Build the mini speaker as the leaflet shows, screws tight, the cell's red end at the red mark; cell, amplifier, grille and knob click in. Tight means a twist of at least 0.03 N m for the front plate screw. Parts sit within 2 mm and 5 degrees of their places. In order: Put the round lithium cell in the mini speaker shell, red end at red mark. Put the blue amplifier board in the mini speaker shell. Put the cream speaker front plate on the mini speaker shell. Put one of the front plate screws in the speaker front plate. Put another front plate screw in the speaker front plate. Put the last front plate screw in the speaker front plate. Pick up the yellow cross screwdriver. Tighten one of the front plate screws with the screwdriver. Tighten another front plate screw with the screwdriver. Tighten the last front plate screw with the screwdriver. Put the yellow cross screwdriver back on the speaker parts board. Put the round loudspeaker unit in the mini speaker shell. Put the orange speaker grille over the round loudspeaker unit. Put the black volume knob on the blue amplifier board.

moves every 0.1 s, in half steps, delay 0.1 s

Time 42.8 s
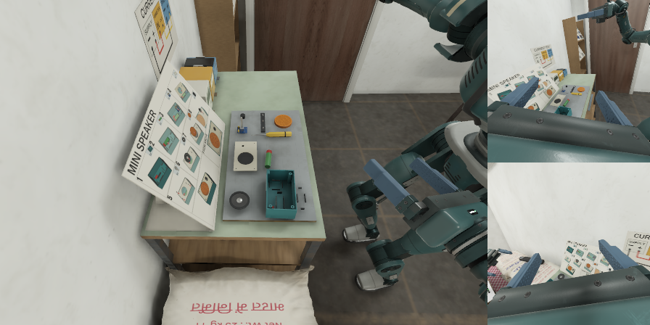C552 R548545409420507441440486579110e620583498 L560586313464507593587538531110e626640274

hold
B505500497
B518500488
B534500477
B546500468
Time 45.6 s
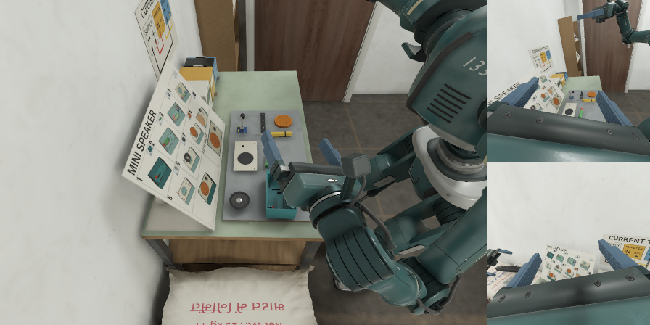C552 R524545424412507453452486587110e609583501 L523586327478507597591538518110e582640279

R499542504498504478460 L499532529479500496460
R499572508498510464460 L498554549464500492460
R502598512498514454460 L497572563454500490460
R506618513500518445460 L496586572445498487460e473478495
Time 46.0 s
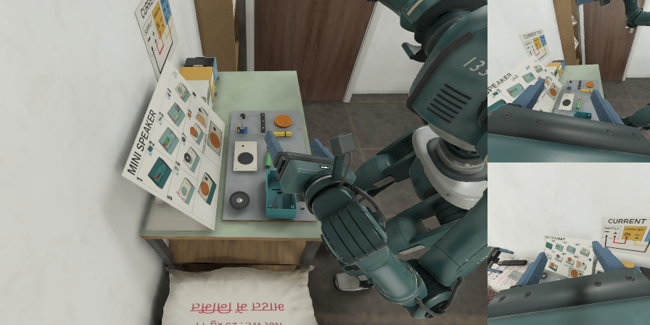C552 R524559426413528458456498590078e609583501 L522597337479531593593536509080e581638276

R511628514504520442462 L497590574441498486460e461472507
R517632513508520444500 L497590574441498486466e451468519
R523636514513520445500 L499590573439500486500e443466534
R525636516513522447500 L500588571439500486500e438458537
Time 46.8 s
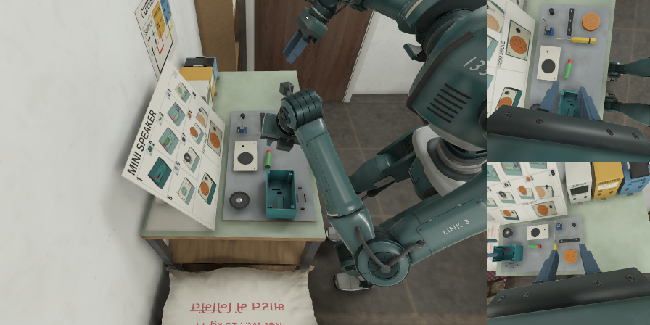C552 R532616434452587492495506600040e599591497 L521635368493594533599512488037e556618291

R505592530507532468500 L500574559447498489500e449428590
R504568522506526477500 L500568547460498491500e470456584
R502542514505516485500 L500560533473500495500
R501520506503508491500 L499550516487500496500
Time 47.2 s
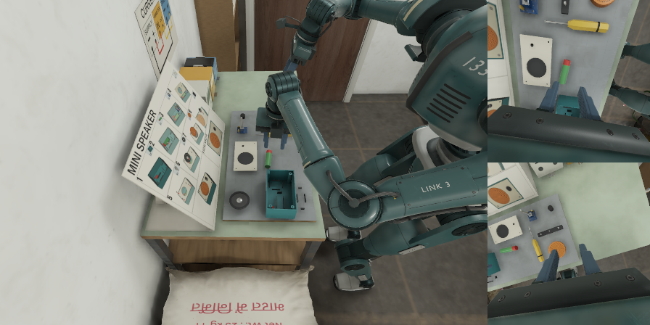C552 R532631439469595504514500599040e594597495 L521650378500600502599500487037e549608308

R500506502 L499538506496500499500
L502522502
hold
L500500502
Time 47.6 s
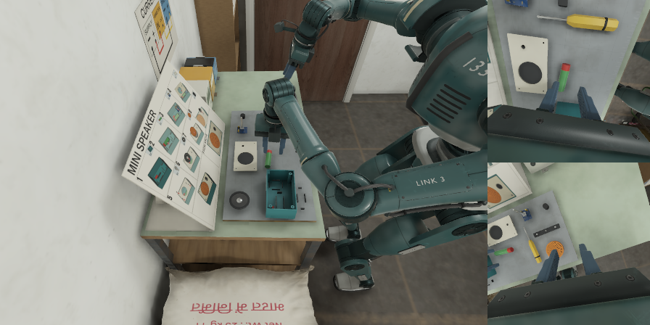C552 R532632439470595505516500599040e594597495 L521655379500600500599500487037e549610310

hold
L500502502
L497512509
L495522517
L495528517
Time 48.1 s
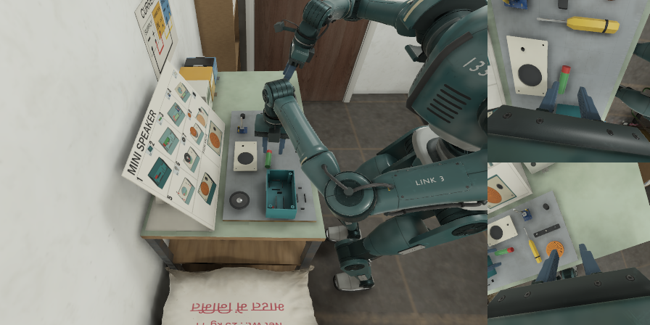C552 R532632439470595505515500599040e594597495 L520657380500600500599500487037e549610312

L495530515502500502495
L497528509
L498524502
hold
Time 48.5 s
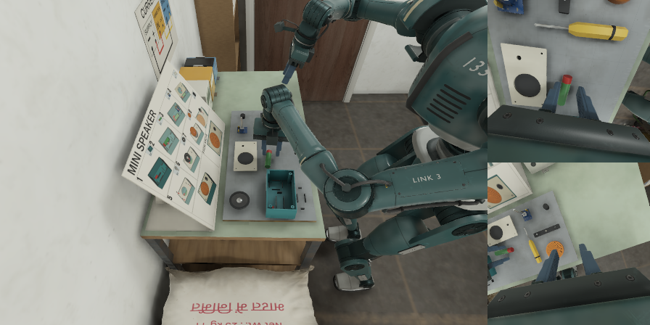C552 R532632439470595505515500599040e594597495 L519662382500600501599500487032e550612313

L500504500500500500468
hold
hold
hold
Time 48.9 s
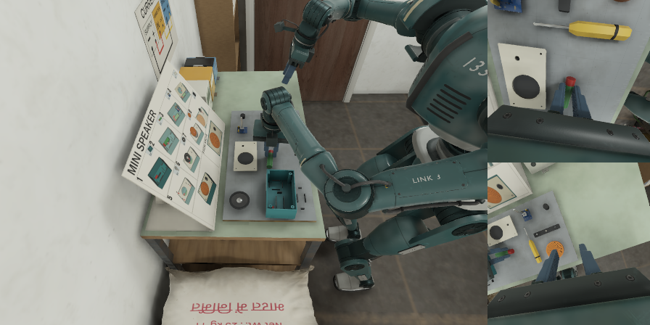C552 R533632439470595505515500599040e594597495 L519663383500600501599501487007e550612313

hold
hold
L500506498
L502492498500498498500
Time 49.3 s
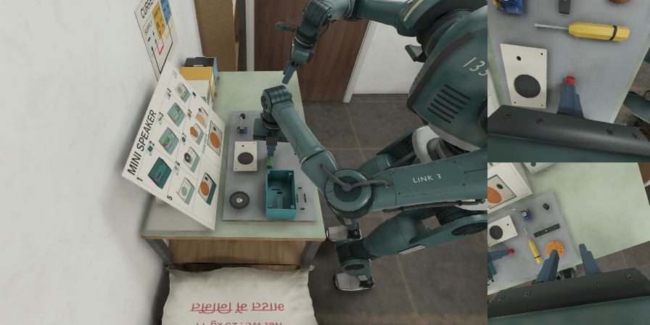C552 R533632439470595505515500599040e594597495 L519662383500600501599500487000e550612313

L501472496500490498500
L502442487500470500500
L502426477500448500500
L504432467500424500500e486460464
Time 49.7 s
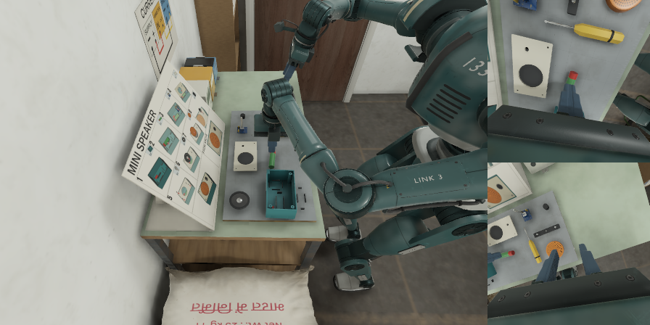C552 R532632440470595505515500599040e594597495 L520652380500600501600500508000e549609311

L505452459500406500500e486456454
L506472456500398500500e491466451
L506486456500398498500e500490455
L506492456500396498500e502488453
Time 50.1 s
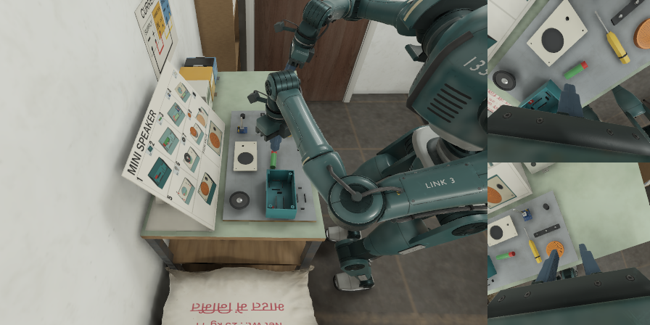C552 R532632439470595505515500599040e594597495 L521645372499600501577500564000e547603303

L506496454502396498500e504492455
L506496456502398498500e507498458
L506496456500396498500e506490456
L506498456500396498500e508492456
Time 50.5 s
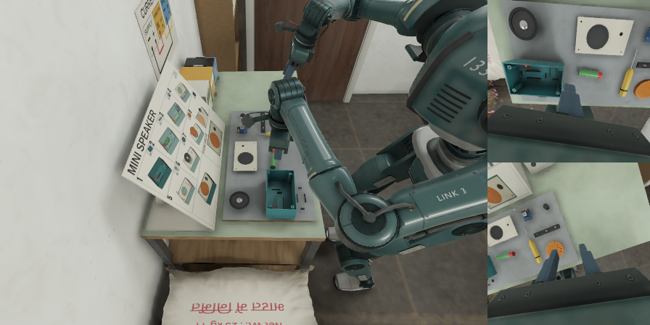C552 R532632439470595505515500599040e594597495 L523644363500600501511499599000e548602293

L504496455500396500500e513504459
L506496454500398498500e514508463
L506498456500396498500e511490459
L506500456500396498500e513490459
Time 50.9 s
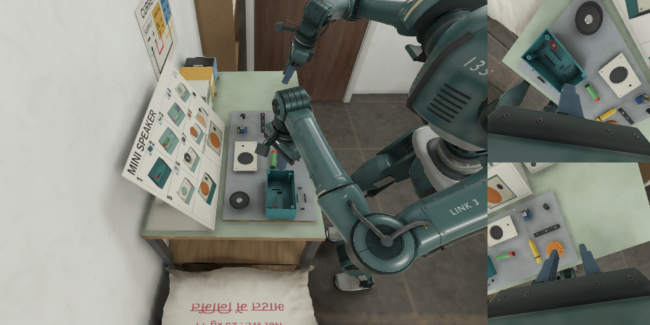C552 R532632439470595505515500599040e594597495 L524643353500600501439499579000e551601284

L505500457500400498500
L505508460500412498500
L505516469500426500500
L503524481500452500500
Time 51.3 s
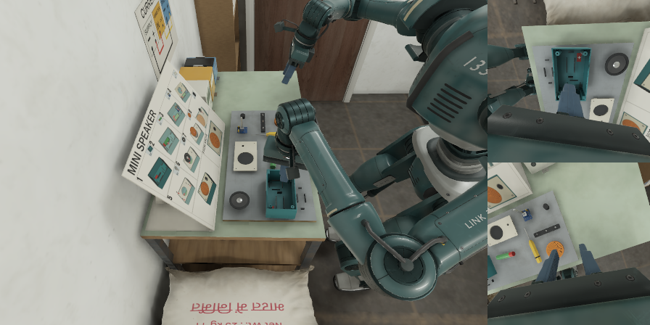C552 R532632439470595505515500599040e594596495 L525644344500600501402500522000e555601276

L500528490500476500500
L499520496
hold
hold
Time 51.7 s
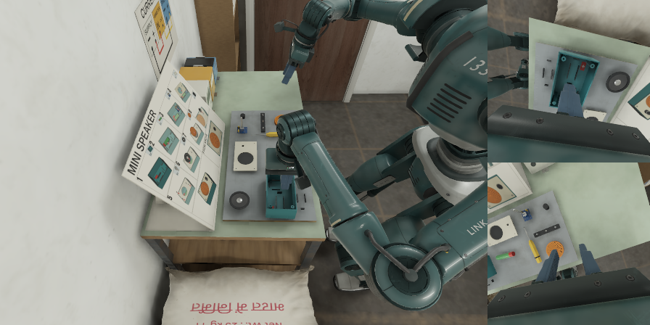C552 R532632440470595505515500599040e594597495 L526649342500600501400500505000e557604274

hold
L499498516500502500537
L496496535500502502500
L492496560506504511500
L488494579510506521500
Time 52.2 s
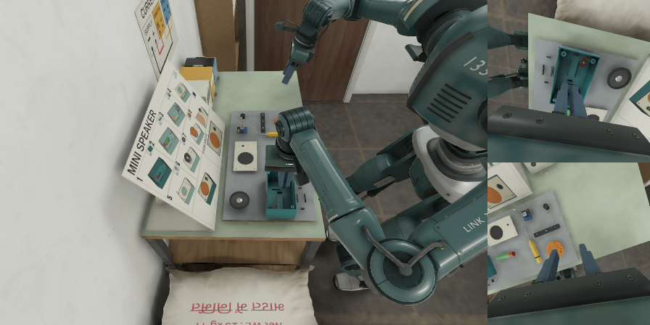C552 R532632439470595505515500599040e594597495 L525648346499600501400499506011e555604277

L488496595507506519500
L490500603503506508500
L495514598494506489500
L500526581488506476500
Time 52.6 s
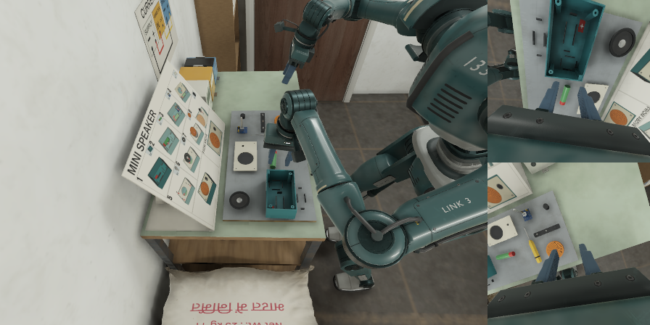C552 R532632439470595505515500599040e594597495 L522648368490599505401490511037e549605297

L500538557491504481500
L500548536
L499544518500502500500
L499530506
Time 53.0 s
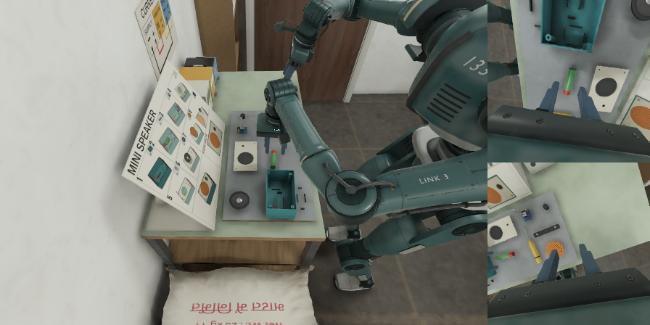C552 R532632440470595505515500599040e594597495 L522655378501600500401501513037e548607308

L500516500
L500506500
hold
hold
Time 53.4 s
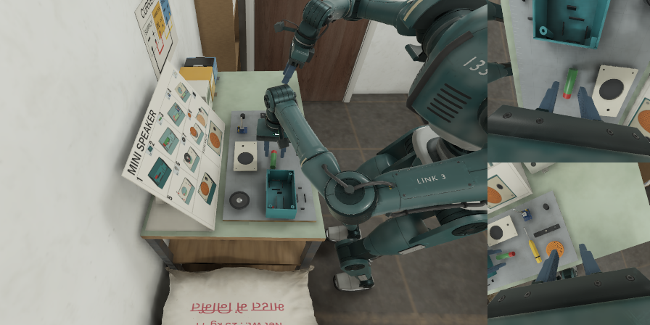C552 R532632439470595505515500599040e594597495 L522660379501600500401501514037e549608309

L498512500
L498524498500500502494
L500528498
L500524498
hold
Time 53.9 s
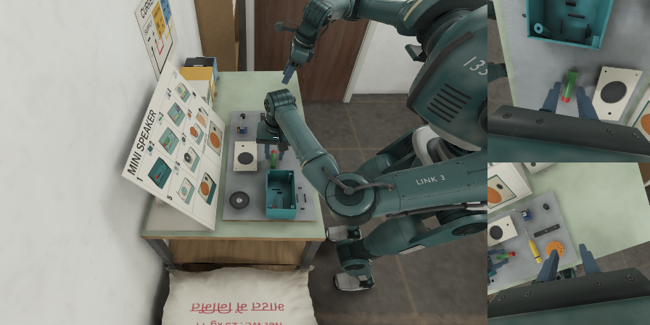C552 R532632440470595505515500599040e594597495 L522663379500600500401500514031e549610309

L500506500500500500469
hold
L500500500
hold
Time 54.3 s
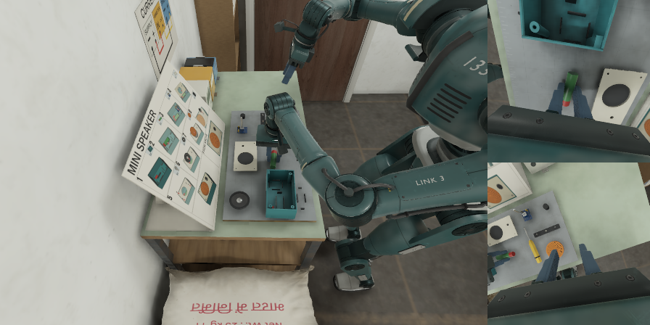C552 R532632440470595505515500599040e594596495 L522666379500600500401500514018e550611309

L500496500
L500484500500502500500
L500466498500508500500
L500444490500526500500
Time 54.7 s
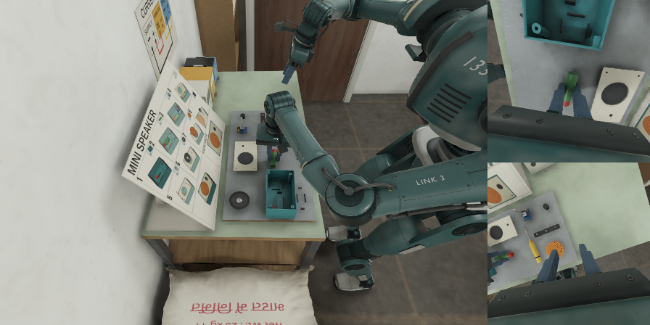C552 R532632440470595505515500599040e594597495 L522662379500600500401500517017e549609309

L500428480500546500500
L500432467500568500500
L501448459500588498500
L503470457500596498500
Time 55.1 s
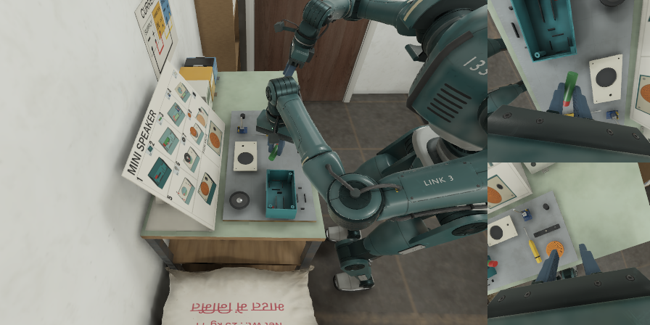C552 R532632439470595505515500599040e594596495 L522650374500600500415500552017e547603304

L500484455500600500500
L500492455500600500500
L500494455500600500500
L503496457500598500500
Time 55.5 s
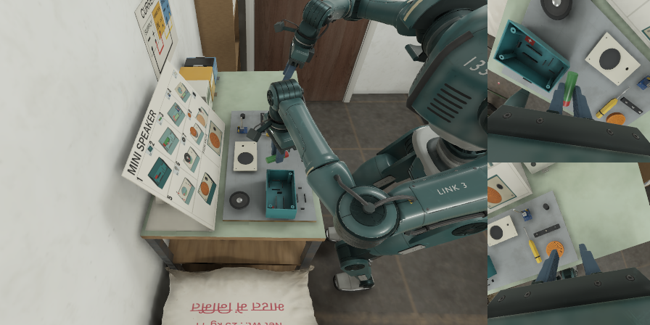C552 R532632439470595505515500599040e594597495 L522646364500600500473500596017e547598294

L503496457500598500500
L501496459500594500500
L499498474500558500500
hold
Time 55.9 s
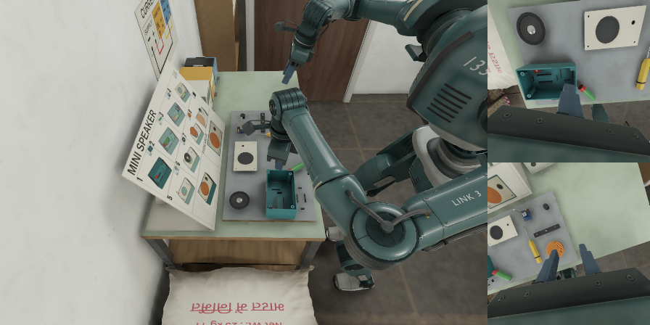C552 R532632439470595505515500599040e594596495 L523645355500600500539500592000e549596285

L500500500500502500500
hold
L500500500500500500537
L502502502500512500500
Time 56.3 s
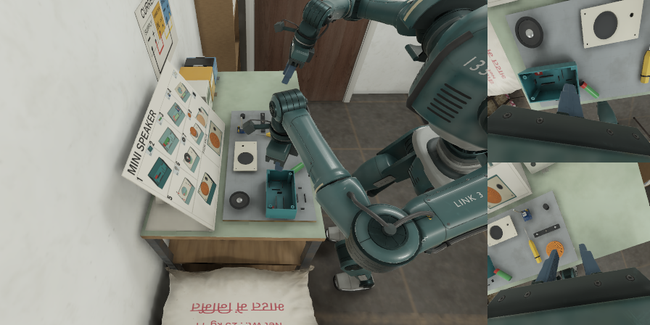C552 R532632440470595505515500599040e594596495 L523645355500600501542500591000e550595284

L507502507500530500500
L514502512500554500500
L521502517500576500500
L524502520500590500500
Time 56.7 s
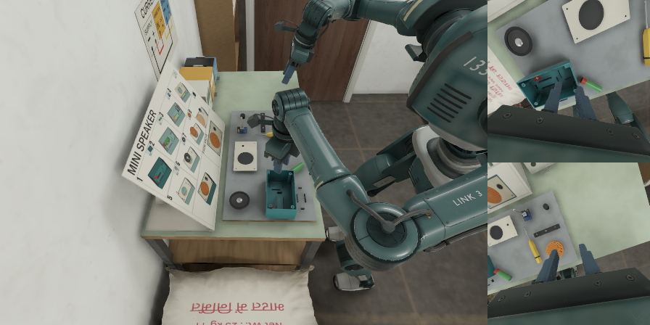C552 R532632440470595505515500599040e594597495 L525646357500600500567500575032e549595285

L526500522500598500500
L526500522498604500500
L527500524500606500500
L527500524500604500500
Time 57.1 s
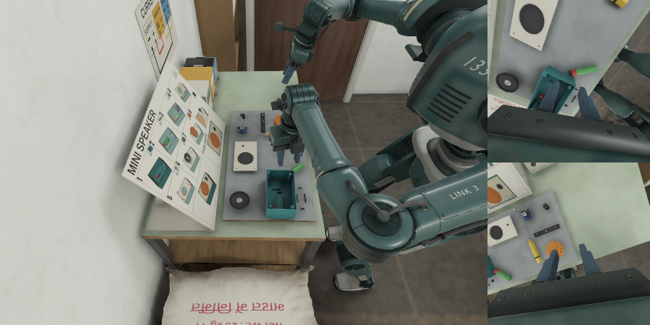C552 R532632440470595505515500599040e594597495 L531646362500600500600500501037e548594289

L526502522500604500500
L526508522500602500500
L526516520500598500500
L519536515500572500500
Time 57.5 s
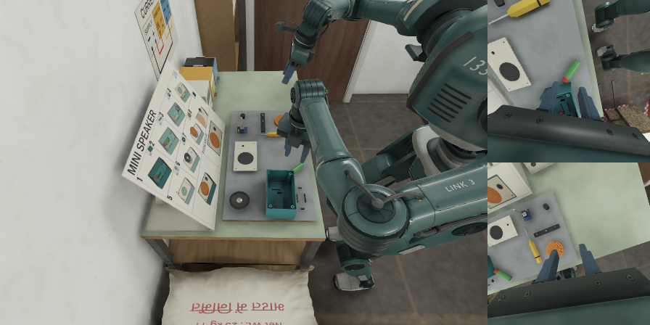C552 R532632439470595505515500599040e594597495 L536647366500600500579500439037e547593291

L510558508500538500500
L502560502500514498500
L500544500
L500524500
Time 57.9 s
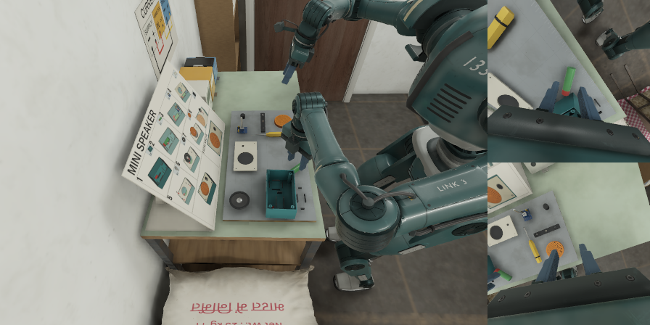C552 R532632439470595505515500599040e594597495 L538658368501600500561499420037e547597293

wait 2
L500500500
hold
L500510500500500502500
L498522500500500502494
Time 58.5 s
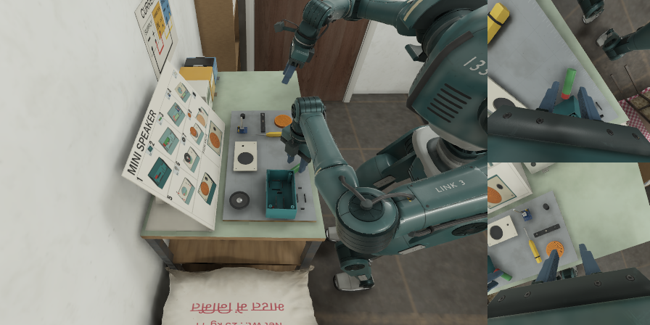C552 R532632439470595505515500599040e594597495 L538660368501600500561500421037e548599293

L498528500
L498526500
L500518500
L502508500500500500469
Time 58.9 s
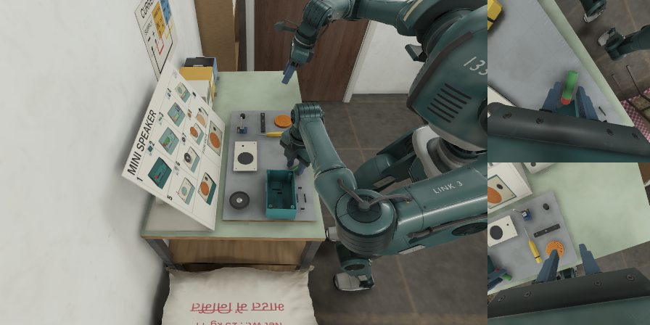C552 R532632440470595505515500599040e594597495 L537665368500600500561500421031e548601294

hold
hold
hold
L500498500
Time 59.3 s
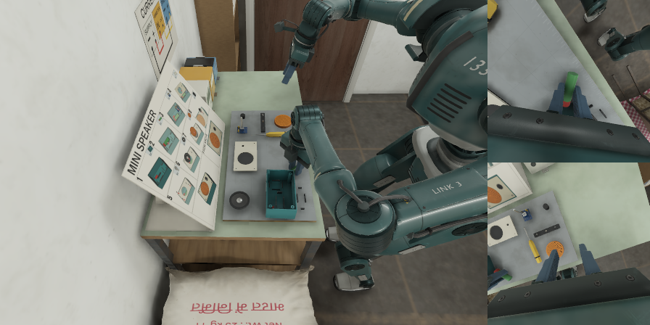C552 R532632440470595505515500599040e594597495 L538666368500600500561500421017e548601294

L500488500
L498474500
L500454500
L500434498500498500500
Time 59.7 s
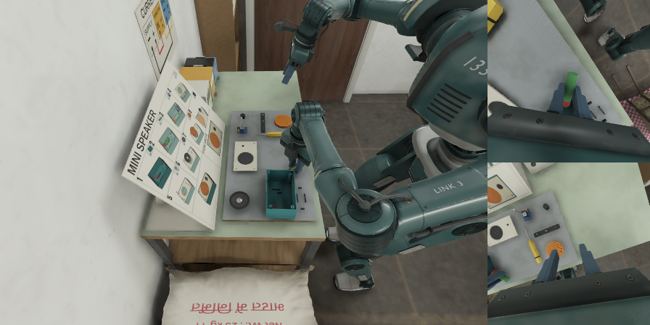C552 R532632440470595505515500599040e594597495 L538661368500600500561500421017e548599293

L491420485500486500500
L482416469500472500500
L469436440500450500500
L457464416500428500500
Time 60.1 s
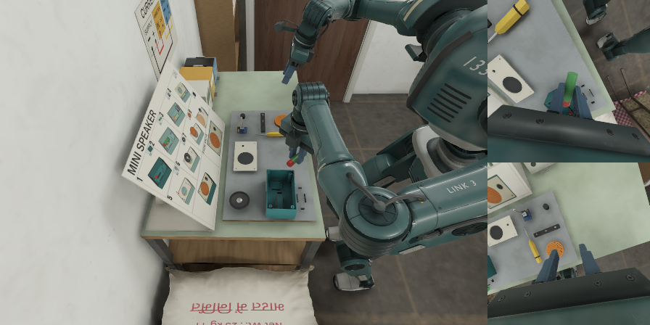C552 R532632440470595505515500599040e594596495 L534645361499600500576501435017e548591287

L450488403500418498500
L453500407500420500500
L463516429500438500500
L475530452500460500500
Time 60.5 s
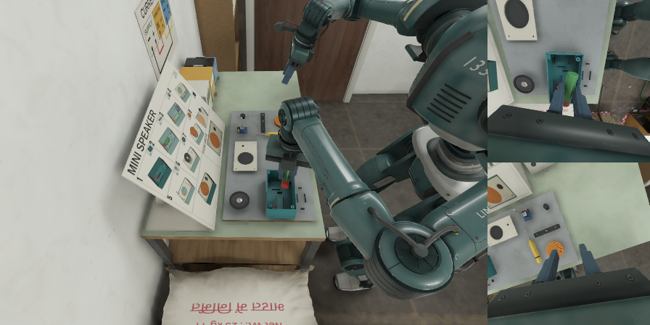C552 R532632439470595505515500599040e594596495 L526644344500600500598500481017e553591275

L488536476498480500500
L495532493
L498520500
hold
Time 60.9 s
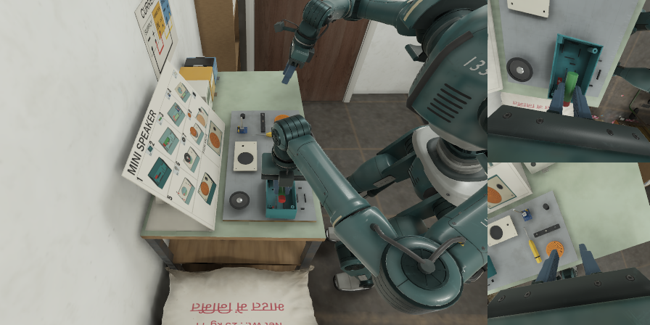C552 R532632440470595505515500599040e594596495 L523651339500600499600500494017e555594271

hold
hold
L502520500
L504540499
L502550500502500498500
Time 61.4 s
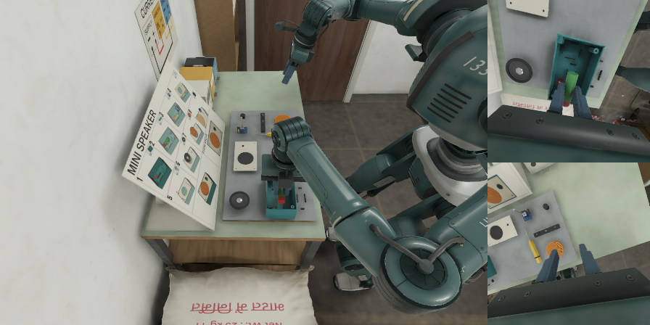C552 R532632440470595505515500599040e594596495 L523652339500600499600500494017e556595271

L500548500
L500540500500500500500
L500526500
L500514500
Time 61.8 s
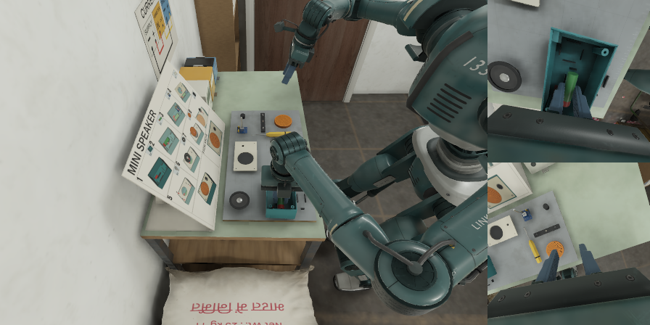C552 R532632439470595505515500599040e594597495 L523662339501600500600499494017e556599272

L500506500500500500510
L500502500500500500508
hold
hold
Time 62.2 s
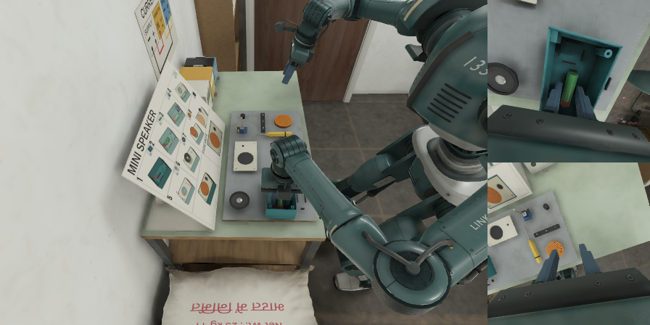C552 R532632439470595505515500599040e594597495 L524664339501600500600499494027e557600272

L500498500
L500490500
L500482500
L500478500
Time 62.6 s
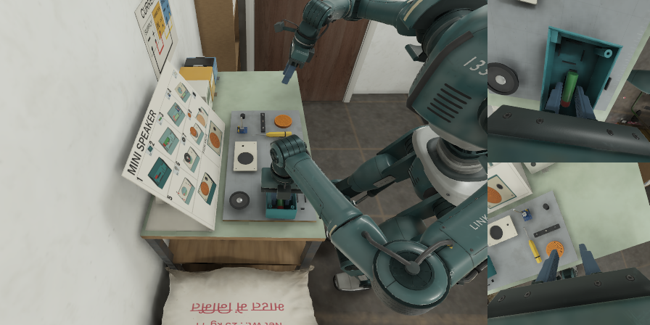C552 R532632439470595505515500599040e594597495 L524663339501600500600499494025e556599272

L500482500
L500490500
hold
hold
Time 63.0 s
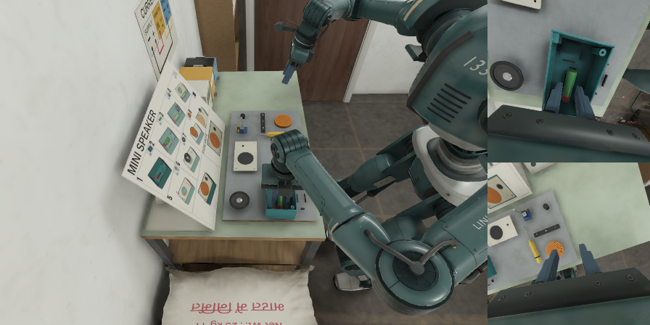C552 R532632440470595505515500599040e594597495 L524660339501600500600499494025e556598272

L500500500500500500482
hold
hold
hold
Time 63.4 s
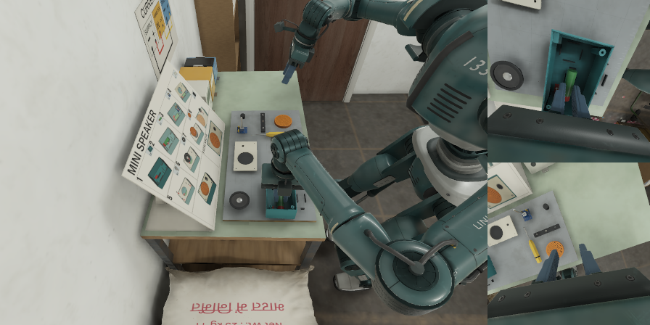C552 R532632440470595505515500599040e594597495 L524660339501600500600499494009e556598272

hold
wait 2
L500508500
L500516500
L500520500
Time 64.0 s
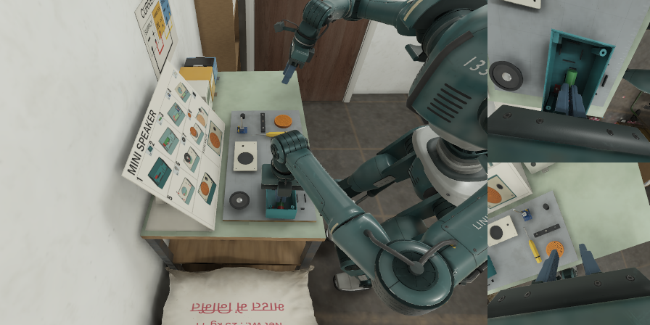C552 R532632440470595505515500599040e594596495 L524661339501600500600499494004e556598272

L502522500
L502518500
hold
L502508500
L502502500
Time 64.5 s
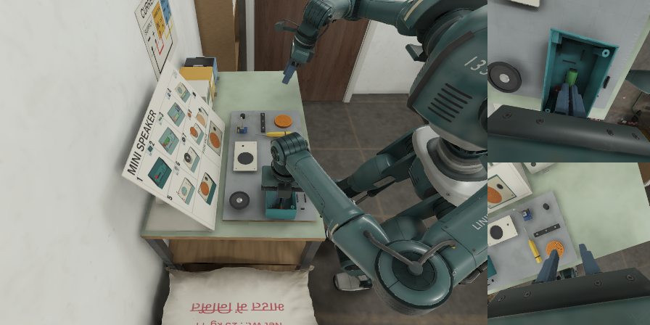C552 R533632439470595505515500599040e594596495 L523662339500600500600500494004e557599272

L502500500
hold
hold
L500482500
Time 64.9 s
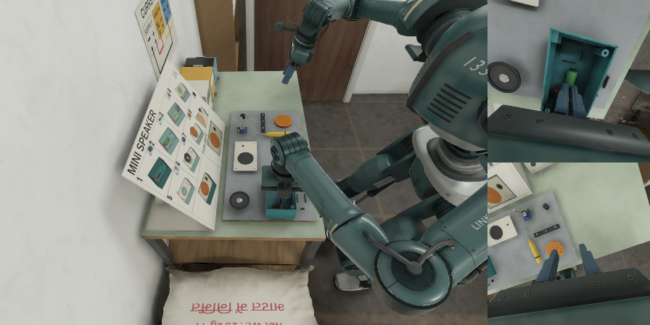C552 R532632440470595505515500599040e594597495 L524662339501600500600499494004e556599272

R498500498500498500486 L500464498500498500500
R488504492504488497500 L500452488500486502500
R475508482507476493500 L499452474499470506500
R454514468511456492500 L498456452502444512500
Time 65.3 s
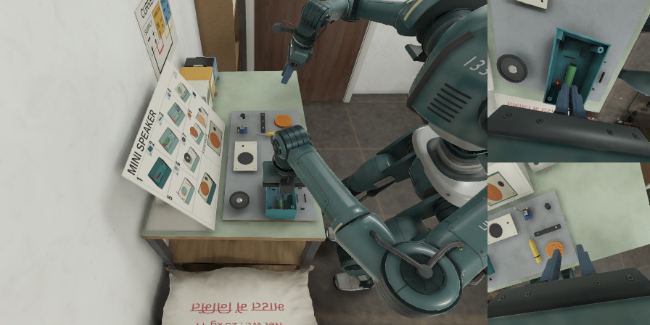C552 R530632438472596504507497600026e591598493 L524653336498600500600502504004e557595269

R435518457513438492500 L498462433505424517500
R422516447516424497500 L499462425510416523500
R415514442516420501500 L497458427515416526500e559478431
R421518445514424489500 L497458425516414524500
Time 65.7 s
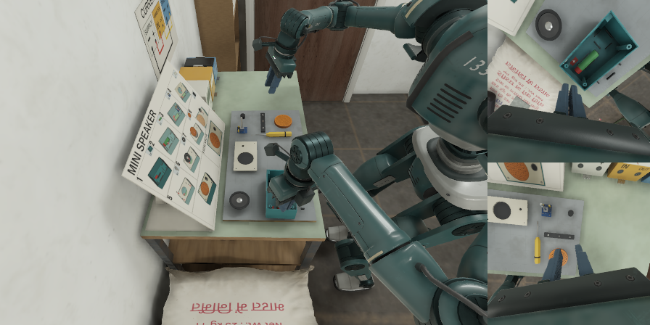C552 R514636427474596501456487589026e576601482 L524644321482598501579514560004e569592254

R432520451514430475500 L498458421518410519500
R439522454511432470500 L502462416518408511500
R444524457507436470500 L504468418517410505500
R451528464502446477500 L503480426517420503500
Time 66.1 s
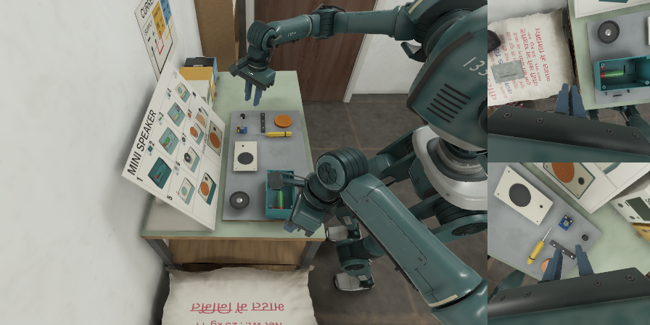C552 R503640417491600500420493560026e564600470 L524637306472596498532511594004e579589246

R458530471500456486500 L499490439516432507500
R475530482499472494500 L501498457512452508500
R489528494 L501498471507468507500
R498516500500496500500 L500500488505484503500
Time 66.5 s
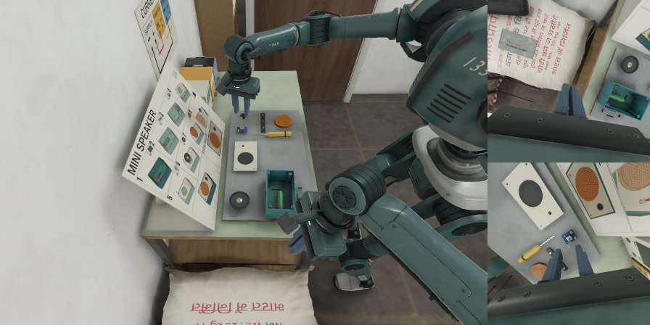C552 R495646412501600500407501536026e556599456 L524635295469595495487501599004e589588240

R500506500 L500500498
hold
hold
R500508500
R500518500500500502493
